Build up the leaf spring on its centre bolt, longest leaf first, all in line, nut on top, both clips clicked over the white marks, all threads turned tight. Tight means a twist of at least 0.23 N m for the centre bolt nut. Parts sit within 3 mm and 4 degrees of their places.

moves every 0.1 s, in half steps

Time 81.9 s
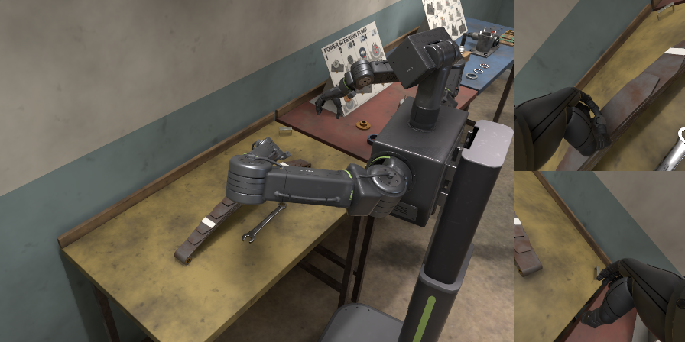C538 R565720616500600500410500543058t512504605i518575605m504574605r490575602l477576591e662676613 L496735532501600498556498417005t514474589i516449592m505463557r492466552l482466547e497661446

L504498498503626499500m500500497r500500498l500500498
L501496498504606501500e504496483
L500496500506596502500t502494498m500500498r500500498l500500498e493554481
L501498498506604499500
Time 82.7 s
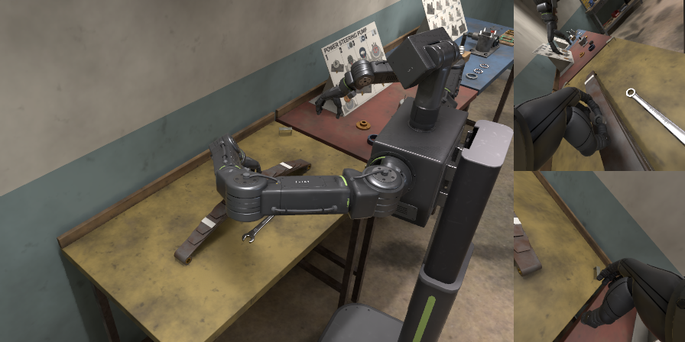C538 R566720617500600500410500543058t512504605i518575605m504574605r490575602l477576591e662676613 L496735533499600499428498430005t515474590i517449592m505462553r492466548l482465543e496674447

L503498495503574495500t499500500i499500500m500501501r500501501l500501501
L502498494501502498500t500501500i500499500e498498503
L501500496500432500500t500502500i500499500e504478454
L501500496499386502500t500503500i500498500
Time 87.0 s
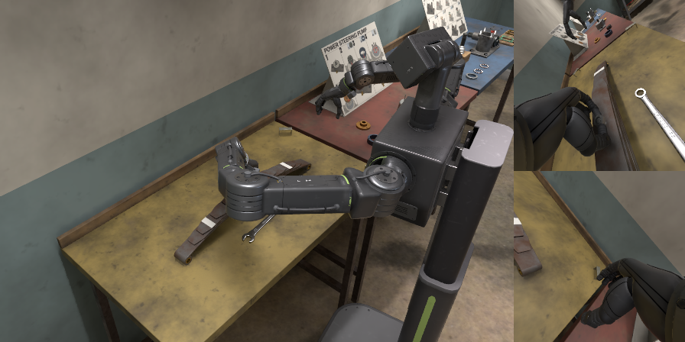C538 R566720617500600500410500543058t512504605i518575605m504574605r490575602l477576591e662676613 L496735533499600498457498410005t515474590i516449592m505462553r491465547l482465543e496672445

L505498496503606495500t500498499i500503499r500499500e493534572
L503498495504556498500t500501500i500499500r500501500
L503498495502478501500t500501500r500501500
L501498496499414502500t500502500i500498500
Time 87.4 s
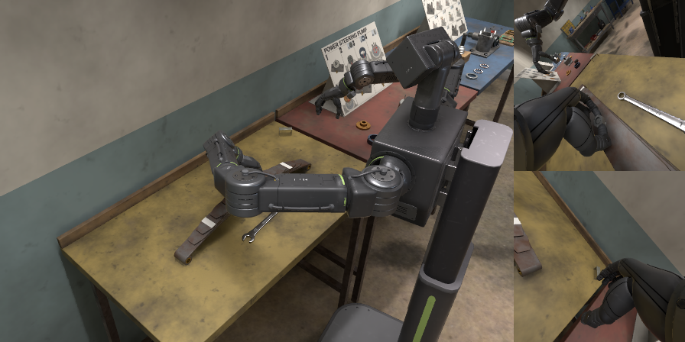C538 R565720617500600500410500543058t512504605i518575605m504574605r490575602l477576591e662676613 L496735533500600500419500441007t514475590i516448592m505462553r492465547l482465543e495676451

L501498496500378500500t500503500i500498499e509460429
L499498497502368501500t500505500i500494499m500500501r500500501l500501501
L499498497503374499500t500503500i499495499m500501505r500502502
L501496498506386499500t500501500i499496499m500501506r500501505l500502504
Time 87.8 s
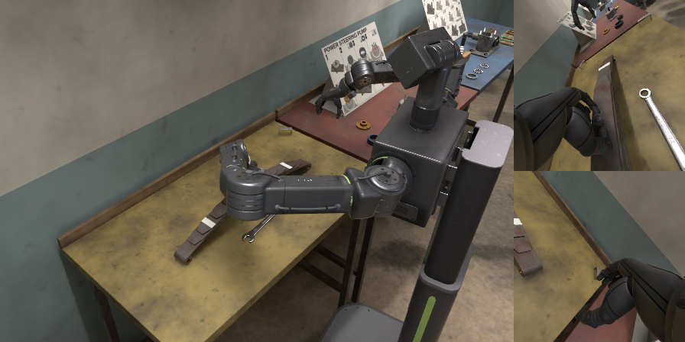C538 R566720616500600500410500543058t512504605i518575605m504574605r490575602l477576591e662676613 L495735532499600497469497405013t514479590i515443591m505463554r492465548l482465543e497667441

L506496499506396499500i499499500m500501506r500501503
L507496497504392501500m500500504r500500503
L504494498503380502500m500500503r500499503
L500494500503366502500i500501500r500499503l501500501
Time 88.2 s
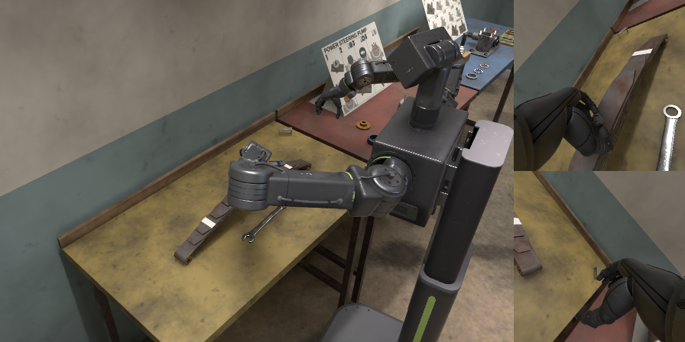C538 R565720616500600500410500543058t512504605i518575605m504574605r490575602l477576591e662676613 L496735531501600497541497409014t514479590i514441591m505464561r492466552l482467547e498662441

L499494502505358503500l501500501e489520579
L499494502504376505500t500495500i500505500r500500502l500500503e494498589
L502496501501418506500e499484574
L501496498499458504500i500505500l500500502
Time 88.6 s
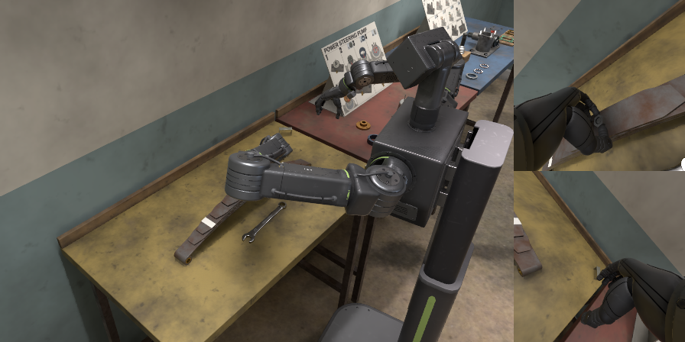C538 R565720617500600500410500543058t512504605i518575605m504574605r490575602l477576591e662676613 L496735532501600500591499458009t514476590i515445591m505464562r492466555l482467549e496663453

L502498497t500501500i501505500
L501498496500494500500t500503500i501505500
L501500496500498500500t500502500i500501500
Lt500497499i500502498r500500499l500500499
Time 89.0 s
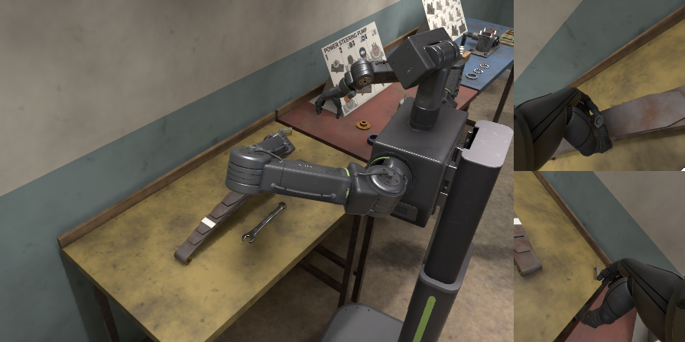C538 R565720617500600500410500543058t512504605i518575605m504574605r490575602l477576591e662676613 L496734532500600500594500465008t514477590i515449592m505464562r492466555l482467550e497662456

Lt501493498i501505497m500500498r500500497l500500498
Lt501491497i502508496m500500497l501500498
Ll501499498
L501498498500526500500t501492497i501509496m500500497r500500498l501499498e501494484
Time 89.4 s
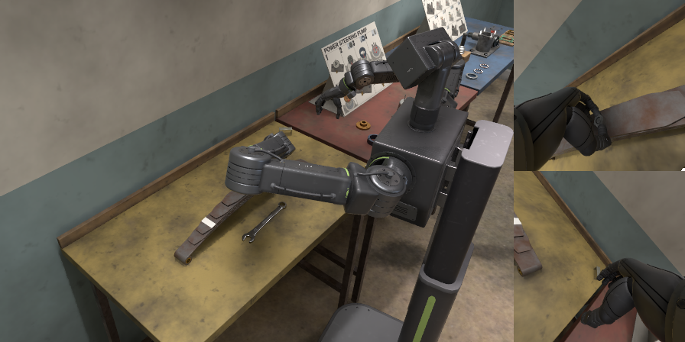C538 R565720617500600500410500543058t512504605i518575605m504574605r490575602l477576591e662676613 L496735532500600500594500465005t514474590i516449591m505464560r492466553l482467548e497662456

L502498501500574500500r500500498
L503498499500616500500i501509496m500500497r500500498l500500498e507488421
L502500497501640498500r500500498l500500498
L504500498501636498500m500500497r500500498e513466451
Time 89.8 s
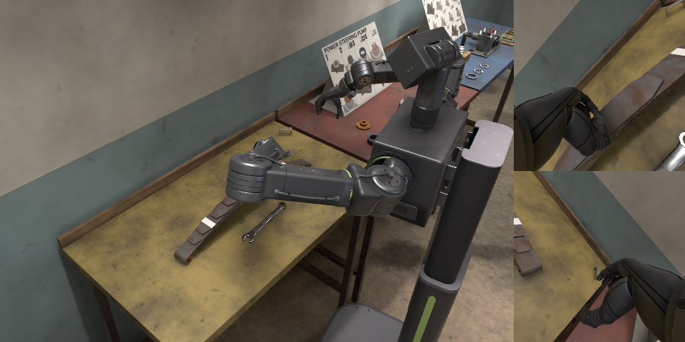C538 R565720616500600500410500543058t512504605i518575605m504574605r490575602l477576591e662676613 L496735532501600498570498428004t514474590i515449591m506464556r492466551l482466546e497660446

L504498498503620499500
L500496500504600501500r500499498l500499498e502502487
L500496500506594502500m500499499e492558480
L501498498504602501500
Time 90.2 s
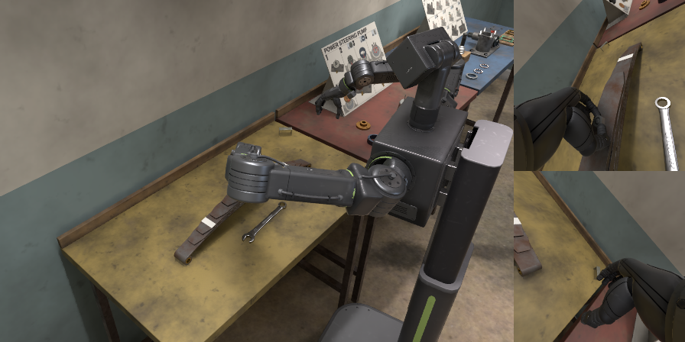C538 R565720617500600500410500543058t512504605i518575605m504574605r490575602l477576591e662676613 L496735532500600498507498400004t514474590i515449591m506464554r492465549l482466544e498660442

L502498497504618498500
L502498497502634497500m500499499r499499499
L504498498502642497500t501494497i502508496
L505498496505614496500t500498499i501504498r500500499
